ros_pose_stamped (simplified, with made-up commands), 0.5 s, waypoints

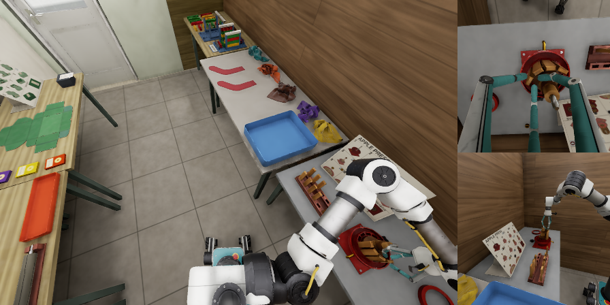R 69 -713 192, 0 0 -100, 97 -22 0, 24, tips 0 -24 199, 14 9 198, -13 9 199. Base. Camera 115 -14 1047, 52 -1 -85, -3 -100 -1
pose: {position: {x: 0.0687, y: -0.7131, z: 0.1918}, orientation: {x: 0.782, y: 0.623, z: 0.000, w: 0.000}}
gripper: {position: 0.0244}
thumb: {thumb_x: 0.0000, thumb_y: -0.0237, thumb_z: 0.1989}
index: {index_x: 0.0141, index_y: 0.0087, index_z: 0.1983}
middle: {middle_x: -0.0127, middle_y: 0.0088, middle_z: 0.1991}
base: {forward: 0.0000, left: 0.0000, turn_left: 0.000}

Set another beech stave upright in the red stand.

pose: {position: {x: 0.1230, y: -0.6510, z: 0.2121}, orientation: {x: 0.889, y: 0.457, z: -0.002, w: 0.001}}
gripper: {position: 0.0278}
thumb: {thumb_x: 0.0000, thumb_y: -0.0204, thumb_z: 0.1991}
index: {index_x: 0.0174, index_y: 0.0100, index_z: 0.1998}
middle: {middle_x: -0.0175, middle_y: 0.0110, middle_z: 0.1996}
base: {forward: 0.0000, left: 0.0009, turn_left: 0.000}
